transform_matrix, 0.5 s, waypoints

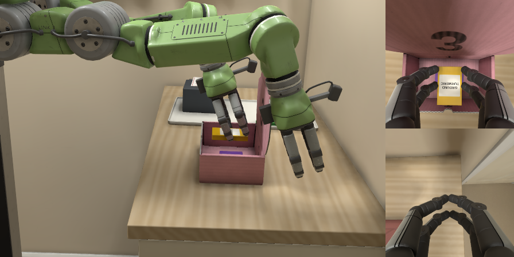R 674 -284 106, 34 2 -94, 4 -100 0, 0, tips 18 -8 146, 18 5 146, -18 6 146, -18 -7 146. L 548 -47 91, 37 1 -93, 3 -100 0, 42, tips 18 29 147, 18 -29 147, -18 -31 147, -18 31 147. Base. Camera 519 -1158 481, -6 94 -34, 100 7 3
right matrix: 0.940 0.043 0.339 0.674 0.039 -0.999 0.019 -0.284 0.339 -0.005 -0.941 0.106; gripper: 0.000; thumb: 0.018 -0.008 0.146; index: 0.018 0.005 0.146; middle: -0.018 0.006 0.146; ring: -0.018 -0.007 0.146
left matrix: 0.928 0.032 0.372 0.548 0.031 -0.999 0.011 -0.047 0.372 0.001 -0.928 0.091; gripper: 0.042; thumb: 0.018 0.029 0.147; index: 0.018 -0.029 0.147; middle: -0.018 -0.031 0.147; ring: -0.018 0.031 0.147
base: 0.000 0.000 0.000

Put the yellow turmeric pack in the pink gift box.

right thumb: 0.018 -0.006 0.145; index: 0.018 0.001 0.145; middle: -0.018 0.002 0.144; ring: -0.018 -0.003 0.144
left matrix: 0.927 0.032 0.375 0.551 0.031 -0.999 0.008 -0.047 0.375 0.004 -0.927 0.039; gripper: 0.050; thumb: 0.018 0.035 0.147; index: 0.018 -0.035 0.147; middle: -0.018 -0.016 0.142; ring: -0.018 0.015 0.142
